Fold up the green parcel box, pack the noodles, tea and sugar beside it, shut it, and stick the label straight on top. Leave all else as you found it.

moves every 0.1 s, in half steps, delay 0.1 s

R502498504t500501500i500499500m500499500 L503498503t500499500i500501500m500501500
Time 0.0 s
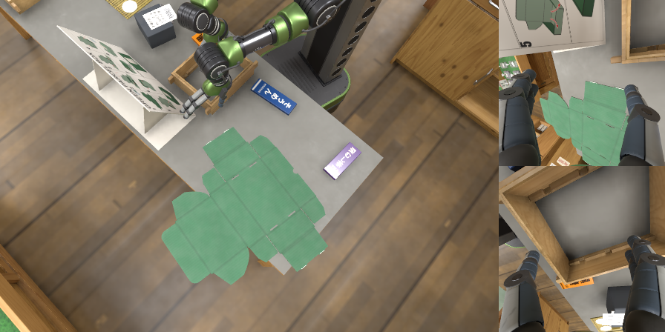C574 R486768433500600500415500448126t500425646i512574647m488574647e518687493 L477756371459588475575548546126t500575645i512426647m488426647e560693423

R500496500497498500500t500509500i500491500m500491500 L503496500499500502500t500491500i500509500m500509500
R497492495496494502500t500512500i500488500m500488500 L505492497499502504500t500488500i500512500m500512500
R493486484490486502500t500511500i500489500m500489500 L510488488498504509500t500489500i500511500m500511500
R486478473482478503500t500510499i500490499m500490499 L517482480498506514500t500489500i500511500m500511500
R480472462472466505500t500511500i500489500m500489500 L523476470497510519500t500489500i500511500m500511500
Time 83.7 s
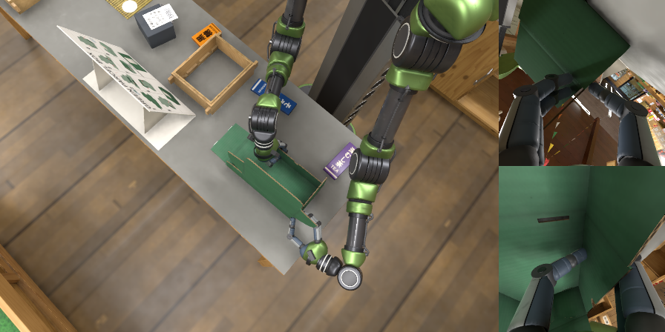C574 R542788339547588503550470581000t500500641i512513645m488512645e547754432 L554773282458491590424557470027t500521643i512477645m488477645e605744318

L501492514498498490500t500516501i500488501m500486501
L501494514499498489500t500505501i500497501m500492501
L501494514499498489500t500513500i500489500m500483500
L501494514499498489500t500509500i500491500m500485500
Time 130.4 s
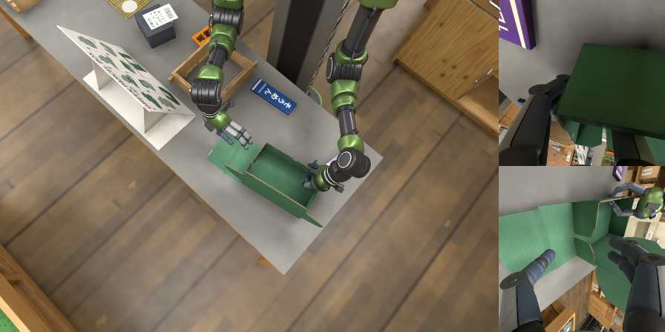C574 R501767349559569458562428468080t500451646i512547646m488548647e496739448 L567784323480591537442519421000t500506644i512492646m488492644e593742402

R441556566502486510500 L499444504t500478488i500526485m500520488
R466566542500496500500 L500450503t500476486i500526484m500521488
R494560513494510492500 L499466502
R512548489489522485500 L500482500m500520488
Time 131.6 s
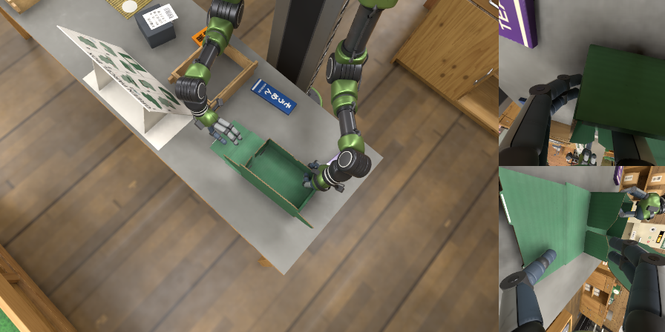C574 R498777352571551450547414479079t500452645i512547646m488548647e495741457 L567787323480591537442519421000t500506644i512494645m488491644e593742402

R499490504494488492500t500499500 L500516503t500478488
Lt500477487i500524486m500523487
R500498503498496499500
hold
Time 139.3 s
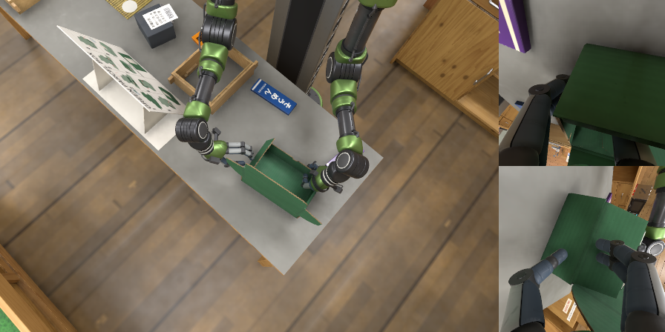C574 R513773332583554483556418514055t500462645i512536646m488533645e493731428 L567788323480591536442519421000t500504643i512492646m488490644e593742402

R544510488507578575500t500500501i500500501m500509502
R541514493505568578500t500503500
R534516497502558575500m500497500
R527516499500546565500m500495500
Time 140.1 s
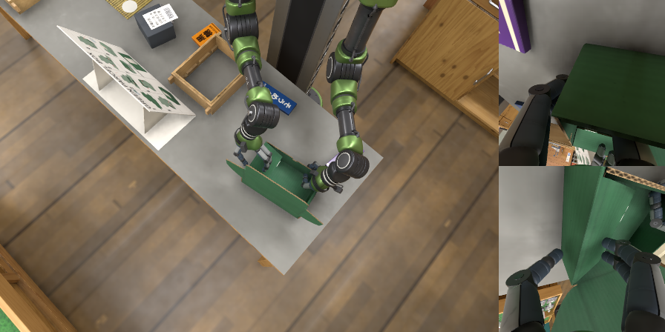C574 R520777329522587455589464473058t500463645i512537647m488537647e508734434 L567788323479591536442519421000t500505643i512492646m488490644e593742402

Ri500497500
hold
Ri500496500
R500506500503498503500t500502500i500497500m500498500
R501510498507500511500t500506499i500495499m500495499
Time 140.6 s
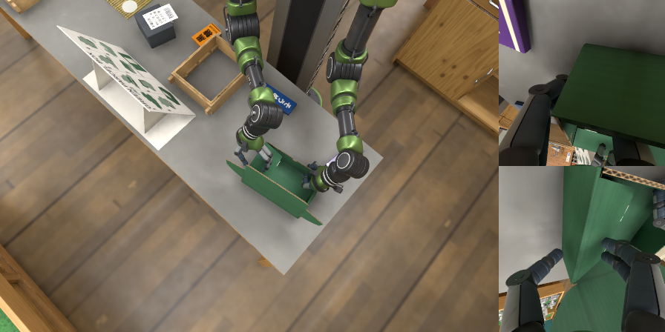C574 R520777329519587455589465472057t500463645i512537647m488537647e509733433 L567788323479591536442519421000t500505643i512492646m488490644e593742402

R504514495512502520500
R508520494518506534500
R510524495517512541500
R510526501515518541500i500497500
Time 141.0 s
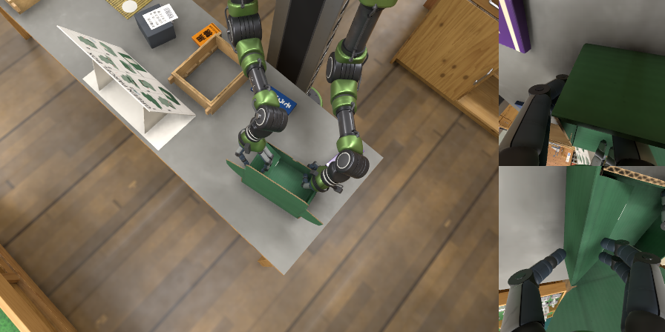C574 R520779329509591460592477468049t500468644i512535646m488532646e513730428 L567788323480591536442519421000t500505643i512492646m488490644e593742402

R509524505509524536500t500504500i500494500m500497500
R508520509501528530500
R505518512498528524500m500497500
R502516513493526520500t500503500i500495500m500496500
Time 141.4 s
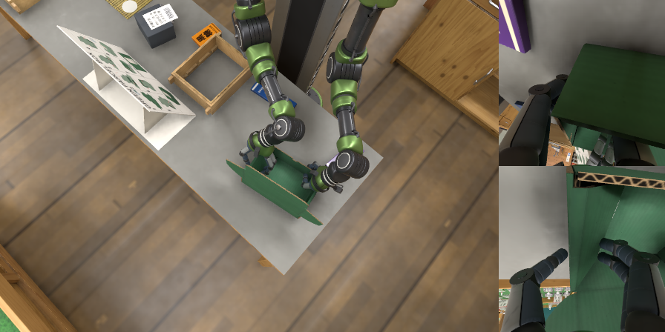C574 R521782329489593464591494458044t500471644i512532646m488531646e517727423 L567788323479591537442519421000t500505643i512492646m488490644e593742402

R501514511491522516500t500503500i500495500
R499512510491518513500t500503500i500495500m500497500
R499508507492514509500t500503500i500495500m500497500
R499506504i500495500m500497500
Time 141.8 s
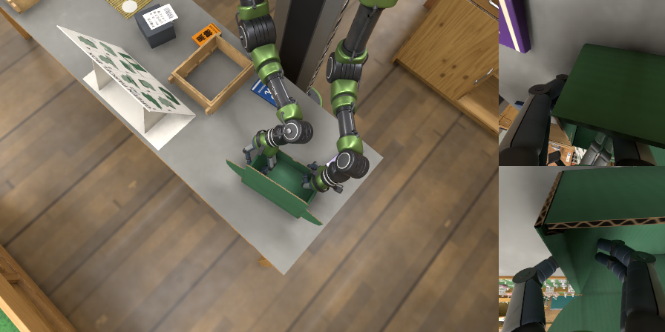C574 R521784330476590463585501447037t500474644i512529646m488527646e520725422 L567788323479591537442519421000t500505643i512492646m488490644e593742402

R497504503t500502500i500495500m500497500
R497502503t500503500i500495500m500497500
R497500503t500504500i500495500m500496500
R497500503t500505499i500494499m500496499
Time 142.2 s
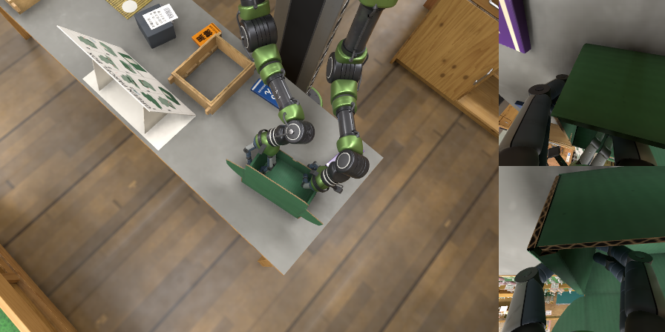C574 R521785331472588462583502444031t500477644i512526646m488524646e521725422 L567788323479591537442519421000t500505643i512492646m488490644e593742402

R495500503t500505499i500493499m500495499
R495500503497500497500t500506499i500492499m500495499
R495500503494500492500t500506498i500491498m500494499
R493500505489500485500t500506498i500490498m500493499
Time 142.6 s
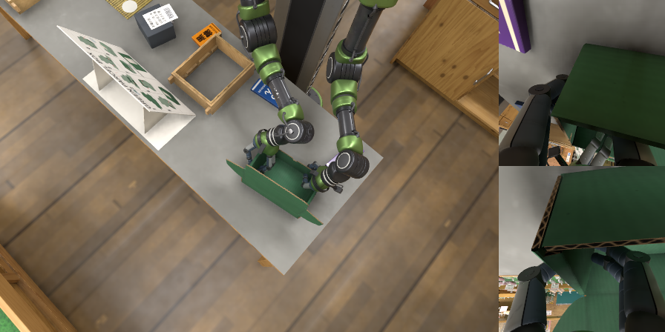C574 R520785331473588461583501444023t500482644i512524646m488520646e520726423 L567788323479591537442519421000t500505643i512492646m488490644e593742402

R493500505486500480500t500507498i500489497m500492498
R492500506482500474500t500508498i500488497m500492498
R492500506481500470500t500508497i500488497m500491497
R491500508479500469500t500509497i500487496m500489496
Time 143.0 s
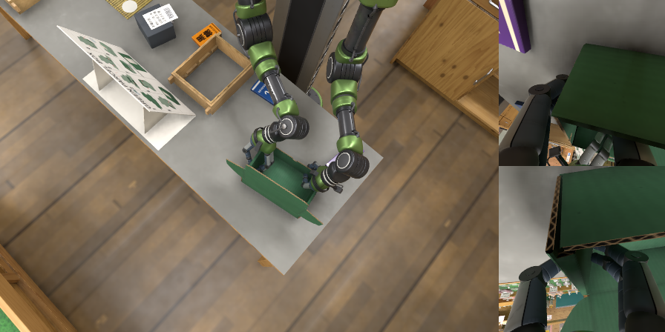C574 R520785331481588456582490444021t500483643i512522646m488520646e517729427 L567788323479591537442519421000t500505643i512492646m488490644e593742402

R491500508479500469500t500509497i500487496m500488496
R492500506479500469500t500509497i500486496m500487496
R492500506479500469500t500509497m500485495
R493502505479502469500t500509497i500485495m500484494
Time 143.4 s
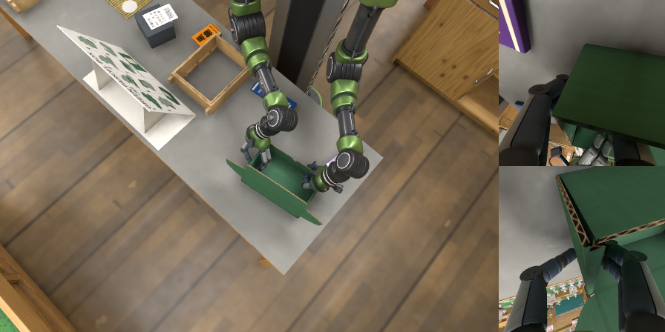C574 R519785332496584446579469447019t500485643i512521647m488521647e511734436 L567788323479591537442519421000t500505643i512492646m488490644e593742402

R493502505481502473500
R495502503486502480500t500510497i500484494m500481493
R496502502494500492500
R497502500505500507500t500511496i500483493m500479491
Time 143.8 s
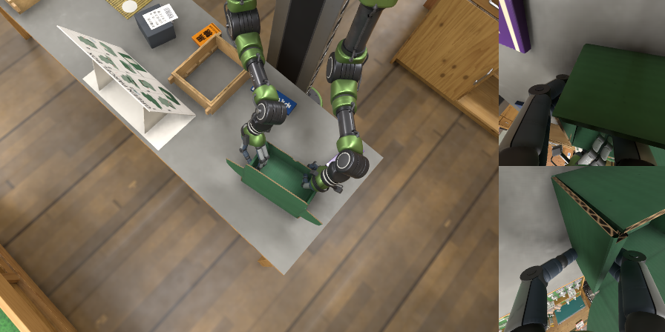C574 R519785332506579439574456449018t500486642i512520647m488522647e509736441 L567788323480591536442519421000t500505643i512492646m488490644e593742402

R501504498514500520500
R503506497521500531500t500511496m500479491
R504508498526502538500t500512495
R504510498526502540500
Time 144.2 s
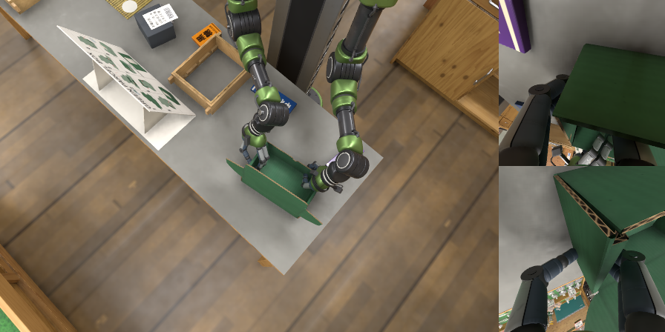C574 R519785332501582443577463448015t500487642i512518646m488519646e510735438 L567788323480591536442519421000t500505643i512492646m488490644e593742402

R504512498529502540500t500514494i500484494m500480492
R503514500527500539500t500516493
R500514500525500535500
R499516502519500527500t500518491i500483494
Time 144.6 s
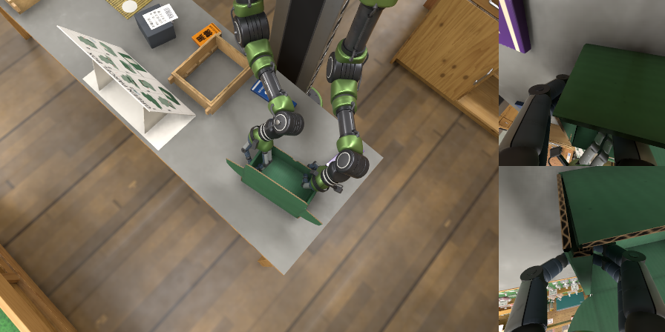C574 R519785332483587454582487444014t500485643i512517645m488516644e516730429 L567788323480591536442519421000t500505643i512492646m488490644e593742402

R499516502514500517500t500520491
hold
Rt500522489i500482494m500483494
R495514503505498504500
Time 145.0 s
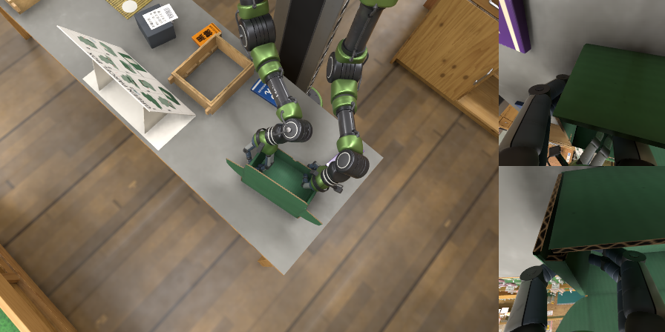C574 R520785331473588461582500443014t500484643i512517644m488514643e520726423 L567788323479591536442519421000t500505643i512492645m488490644e593742402

Rt500524488i500481494m500483494
Rt500525487i500480493m500482493
hold
Rt500526486
hold
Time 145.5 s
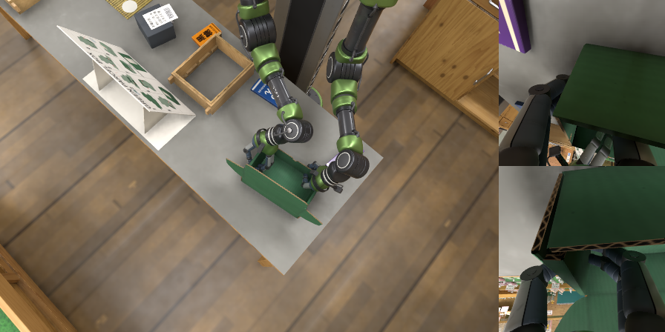C574 R520785331473588461582501443014t500484643i512517644m488514643e520726423 L567788323479591536442519421000t500505643i512492645m488490644e593742402

R496514505502500501500
R493514505500500497500
R493514505495498490500
R492516506489498482500
